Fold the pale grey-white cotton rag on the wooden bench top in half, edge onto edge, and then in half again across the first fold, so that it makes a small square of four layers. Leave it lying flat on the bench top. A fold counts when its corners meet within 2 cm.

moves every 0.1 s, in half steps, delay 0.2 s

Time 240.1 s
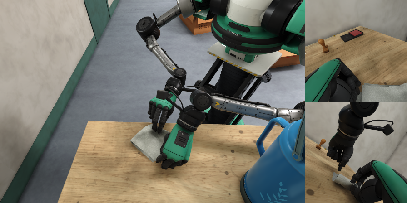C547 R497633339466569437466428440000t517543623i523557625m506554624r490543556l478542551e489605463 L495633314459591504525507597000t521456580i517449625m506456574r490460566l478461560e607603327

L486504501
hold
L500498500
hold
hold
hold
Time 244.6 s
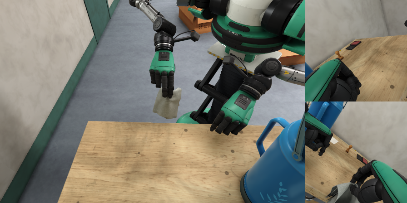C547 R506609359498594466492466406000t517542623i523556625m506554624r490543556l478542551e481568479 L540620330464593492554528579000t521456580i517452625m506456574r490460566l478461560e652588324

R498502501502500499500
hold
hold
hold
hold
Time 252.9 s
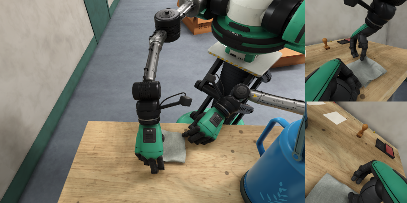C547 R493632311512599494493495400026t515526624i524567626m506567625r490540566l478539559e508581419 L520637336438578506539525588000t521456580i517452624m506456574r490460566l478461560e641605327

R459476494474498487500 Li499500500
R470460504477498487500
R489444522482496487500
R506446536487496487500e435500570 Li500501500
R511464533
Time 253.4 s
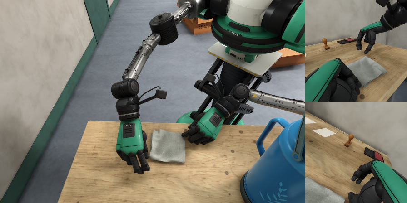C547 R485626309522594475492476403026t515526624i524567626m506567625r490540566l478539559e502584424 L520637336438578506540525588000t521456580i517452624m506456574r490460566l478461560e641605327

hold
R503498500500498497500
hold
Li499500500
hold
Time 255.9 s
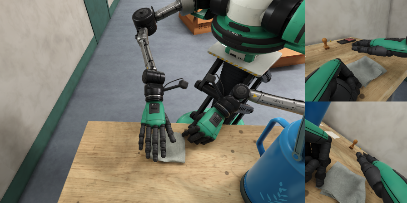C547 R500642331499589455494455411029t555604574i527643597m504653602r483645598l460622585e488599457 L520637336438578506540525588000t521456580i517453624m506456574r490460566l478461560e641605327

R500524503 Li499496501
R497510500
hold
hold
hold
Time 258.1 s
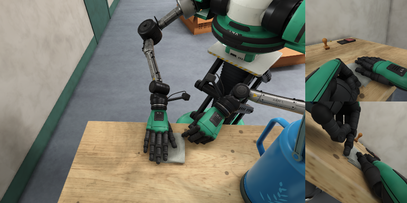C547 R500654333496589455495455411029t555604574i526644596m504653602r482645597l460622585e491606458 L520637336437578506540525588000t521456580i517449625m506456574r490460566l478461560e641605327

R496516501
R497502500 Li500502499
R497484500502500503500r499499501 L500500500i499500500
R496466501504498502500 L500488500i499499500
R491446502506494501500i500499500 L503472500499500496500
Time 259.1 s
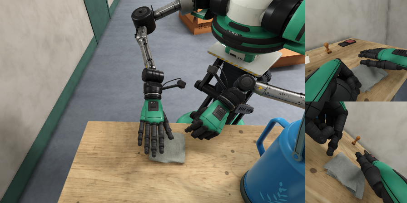C547 R491635335498593464502464407029t556604574i527643597m504653602r483645598l460622585e484586458 L526625334450587504546523586000t521456580i518454624m506456574r490460566l478461560e642599325

R437442520513490497500 L539468492494506479500i499498501
R447456517510492497500 L522486495496504488500i500502500
R463472511506494498500 L509496498499502496500i500502500
R481488505 Li500501500
hold
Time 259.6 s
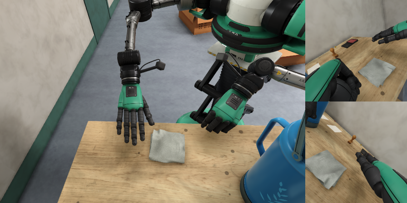C547 R479624339501596471507471404029t556604574i527643597m504653602r483645598l460622585e482577459 L534619333462592502553520583000t521456580i517453624m506456574r490460566l478461560e646591323

hold
Li500499500
R501500502
Ri499499502r500502497
Rt502495505i495486514m500489510r499501499
Rt499483511i490456529m499443524r501468520l501488510 Li500498501
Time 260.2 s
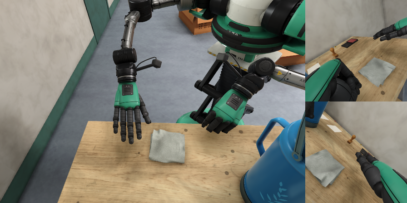C547 R478623340501596472508472404029t556604574i527643597m504653602r483645598l460622585e482577459 L534619333461592502552520583000t521456580i518454624m506456574r490460566l478461560e646591323

Rt491469513i491425527m501403501r504419515l507450518
Rt478459506i496422512m502410466r507401477l515422494
Rt471459496i500449500m502451450r506433448l515434465
Rt478472493l515470459
Rt488485496m501498489l506495480
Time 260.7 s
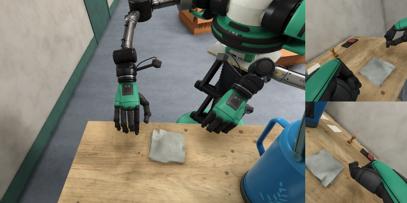C547 R478623340501596472508472404000t540568587i517561628m505549595r488549598l466552594e482577459 L534619333461592502552520583000t521456580i518453624m506456574r490460566l478461560e646591323

Rt492494498i500497499m500499497r501500495l501500494
R502500499500498497500t496499499l500500496 L492498496
R505504496498500488500t497499499r500500499 L470498488501498504500
R509508493497500480500t499499499l500500498 L446500477503496508500e457516494
R511514491495502471500 L423504467504494512500
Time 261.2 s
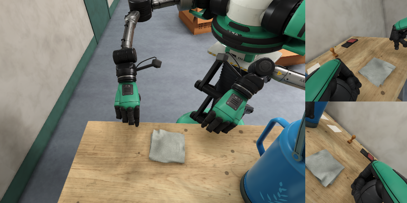C547 R479624340503596472508472404000t522545581i517548625m506543574r490540566l478539560e483578459 L533619332461592502552520583000t521456580i518452624m506456574r490460566l478461560e644592323

R515520490494500464500 L406504462506494513500
R515526493494500461500 L400512462507494515500
R516528495494500461500e511546494 L399520460505494516500
R513528497494502461500e512546496 L403532465505494516500
R512528498493502462500e513546494 L412540470505494516500
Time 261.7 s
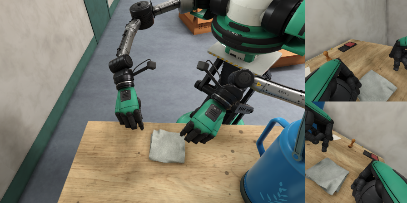C547 R483628337528590468499467406000t521544581i517547624m506543574r490540566l478539559e484588457 L511621324452588505546521586000t521456580i518452624m506456574r490460566l478461560e627600323

R510524500493502469500e515542496 L433542480504494515500
R507518499497500480500 L456538486
R506508501500500490500 L481522495499496506500
R503502500499500496500 L496508498500498503500
hold
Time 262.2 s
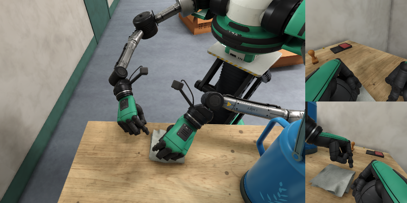C547 R486634337550579464489465407000t521544581i517547624m506543574r490540566l478539559e487597456 L493630318443582505541522589000t521456580i518452624m506456574r490460566l478461560e616606327

hold
hold
R503504500
R508510501501500502500
R513512500
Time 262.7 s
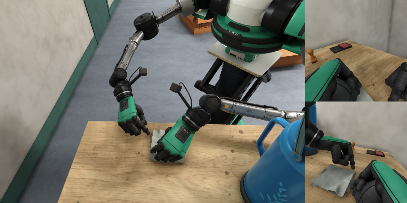C547 R486634337551578463488464407000t521544581i517547624m506543574r490540566l478539559e487597456 L493630318443582505540523589000t521456580i518452624m506456574r490460566l478461560e616607327

R512508498
R507504499
hold
R501502502
hold
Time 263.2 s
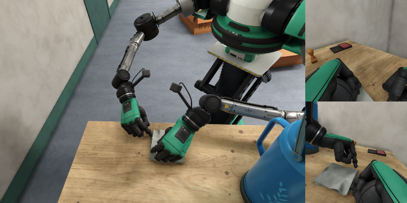C547 R489636337550579464488465407000t521544581i517547624m506543574r490540566l478539559e488598456 L493630318443582505540523589000t521456580i518452624m506456574r490460566l478461560e616607327

R500502500
R500502500
hold
R500502500
R500500500
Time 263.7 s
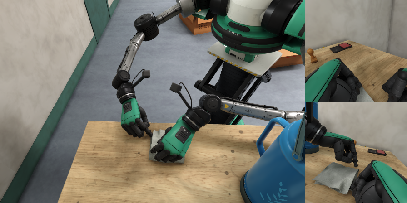C547 R489636337550579464488465407000t521544581i517547624m506543574r490540566l478539559e488598456 L493630318443582505540523589000t521456580i518452624m506456574r490460566l478461560e616607327

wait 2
R500500500
R500504500
R500508500
R500508500
R500508500
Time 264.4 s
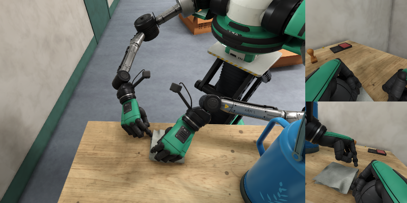C547 R489637337550579464488465407000t521544581i517547624m506543574r490540566l478539559e488599456 L493630318443582505540523589000t521456580i518452624m506456574r490460566l478461560e616607327

Ri500502501
hold
hold
R501506502 L497504500
Ri499503501 L496516498
L496528498
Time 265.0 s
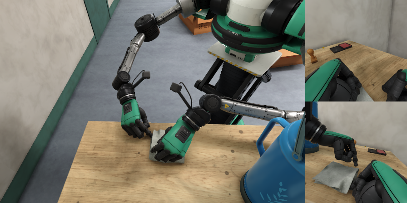C547 R489637337550578463488464407000t521544581i518547624m506543574r490540566l478539559e488599456 L493631318443582505540523589000t521456580i518452624m506456574r490460566l478461560e616607327

R500506500 L497530500
L499524498
L499516498
L499510498
L500506500
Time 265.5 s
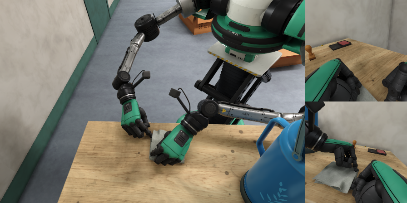C547 R489637337550578464488464407000t521544581i517548625m506543574r490540566l478539559e488599456 L493636318443582505540523589000t521456580i518453624m506456574r490460566l478461560e616609328

L500506500i499499500
hold
L499504498502500499500
Li499498501
hold
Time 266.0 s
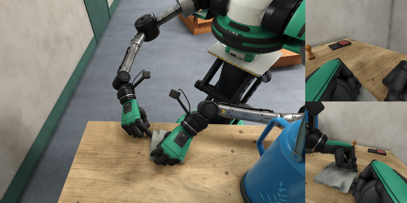C547 R489637337550578463488464407000t521544581i517548625m506543574r490540566l478539559e488599456 L492637318442582505540523589000t521456580i517454624m506456574r490460566l478461560e616609328

hold
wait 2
L499506496
L499504493i499498501
L497504490
L496504488
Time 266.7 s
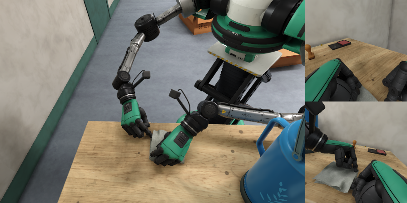C547 R489637337550578463488464407000t521544581i517548625m506543574r490540566l478539559e488599456 L492637318442582506540522589000t521456580i517453624m506456574r490460566l478461560e616609328

L497504490
L498504491
hold
Li499496501
Ri500501500
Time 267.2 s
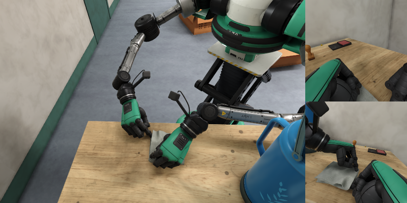C547 R489637337550578463488464407000t521544581i517548625m506543574r490540566l478539559e488599456 L492637316443582505540522589000t521456580i517454624m506456574r490460566l478461560e615609328

hold
Li499495502
Ri500499500
Li499494502
hold
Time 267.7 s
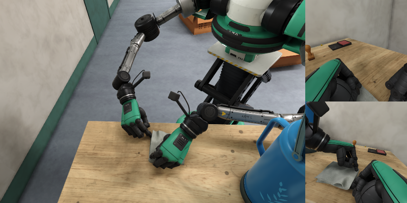C547 R489637337550578463488464407000t521544581i517549625m506543574r490540566l478539559e488599456 L492637316443582505540522589000t521456580i517453624m506456574r490460566l478461560e615609328

L499502496
L498502494
L497502492i499497501
L498500494
L499502493
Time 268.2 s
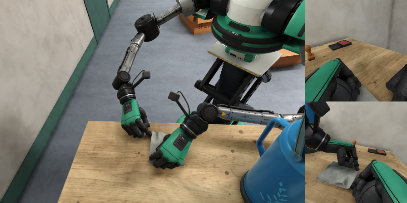C547 R489637337550578463488464407000t521544581i517548625m506543574r490540566l478539559e488599456 L492637316443582506540522589000t521456580i517451625m506456574r490460566l478461560e615609328

L499502493
L498502494i499498500
Li499498500
Li499498501
hold
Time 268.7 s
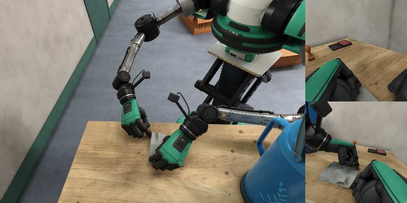C547 R489637337550578463488464407000t521544581i517548625m506543574r490540566l478539559e488599456 L491637315443582505540522589000t521456580i517451624m506456574r490460566l478461560e615608328

Ri499499500 Li499499501
hold
hold
L499500498
L499500496
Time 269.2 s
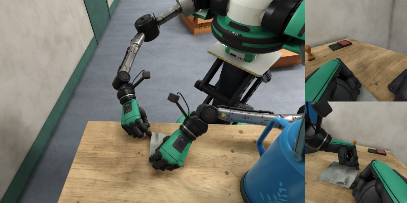C547 R489637337550578463488464407000t521544581i517548625m506543574r490540566l478539559e488599456 L491637314443582505540522589000t521456580i517453624m506456574r490460566l478461560e615608328

hold
L498502494
L498502494
L498500494
L498500494i499496501
L499502496
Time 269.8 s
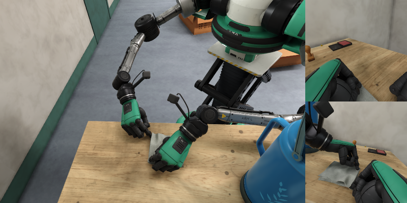C547 R489637337550578463488464407000t521544581i517548625m506543574r490540566l478539559e488599456 L491637313443582505540522589000t521456580i517454624m506456574r490460566l478461560e615608328

Li499495501
Ri500499499
hold
Li499494502
Ri500497499
R500500500500500500500i499502500
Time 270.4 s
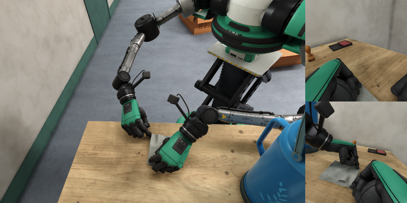C547 R489637337550578463488464407000t521544581i517549624m506543574r490540566l478539559e488599456 L491637313443582505540522589000t521456580i517453624m506456574r490460566l478461560e615608328

R497496500i500495498
R493492501i501494498
R481482502i500497500 Li499498500
R468472502i500501501 Li499499500
R471474502i499503501
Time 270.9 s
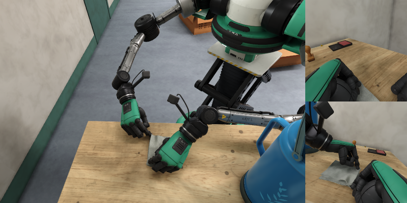C547 R488636337550578463488464407000t521544581i518545623m506543574r490540566l478539559e488598456 L491637313443582505540522589000t521456580i517449625m506456574r490460566l478461560e615608328

R484488502 Li500501500
hold
Ri500502501 Li500502499
Ri500502501
L500498500i500502499
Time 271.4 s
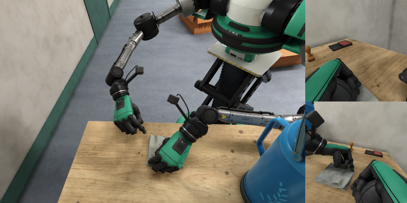C547 R483632337550578463488464407000t521544581i518546624m506543574r490540566l478539559e488597455 L491637313443582505540522589000t521456580i517450625m506456574r490460566l478461560e615608328

L500494500i500504499
L501484502
L508464504499502498500i500502499
L521444507498502494500i500499500
L542432515495504491500
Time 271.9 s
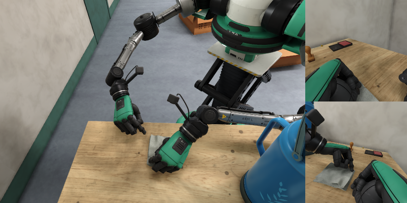C547 R483633337550578463488464407000t521544581i518547624m506543574r490540566l478539559e488597455 L491635313443582506540522589000t521456580i517454624m506456574r490460566l478461560e615607327

L564434526494506489500i500498501
L580450533494506489500e561466480
L588464540496506488500e567466485
L590480543496506488500e571470490
L593488546496506488500e573472495
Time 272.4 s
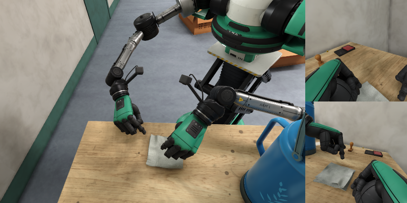C547 R483633337550578463488464407000t521544581i518547624m506543574r490540566l478539559e488597455 L508620319450587504546523586000t521456580i518453624m506456574r490460566l478461560e627600323

L594498548494506487500e571470500
L587500545496504488500
L571504538497504490500
L550506527499504493500
L524504514
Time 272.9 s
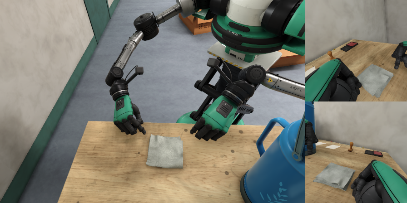C547 R483632337550578463488464407000t521544581i518547624m506543574r490540566l478539559e488597455 L528619329458591502550522583000t521456580i518453624m506456574r490460566l478461560e644593323

L508502504500500497500
L501500502
R500500500
hold
hold
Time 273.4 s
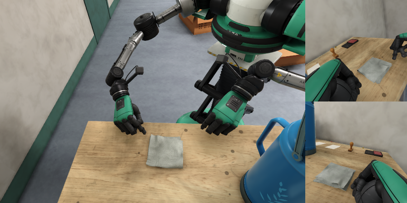C547 R483633337550578463488464407000t521544581i518547624m506543574r490540566l478539559e488597455 L533620331461592502552521583000t521456580i518453624m506456574r490460566l478461560e646592323

R506498498501500502500
R520492497501502504500
R533492494501504507500
R541500493503504510500
R533510494504504512500
R515520496
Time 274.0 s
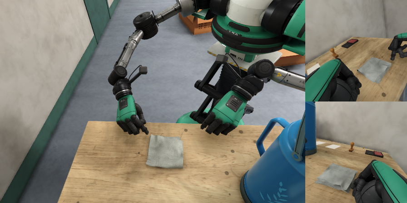C547 R488632336546581463488465407000t521544581i518547624m506543574r490540566l478539559e486595457 L533620332461592502552521583000t521456580i518453624m506456574r490460566l478461560e646592323

R499522498
R493522501
R493516501
hold
hold
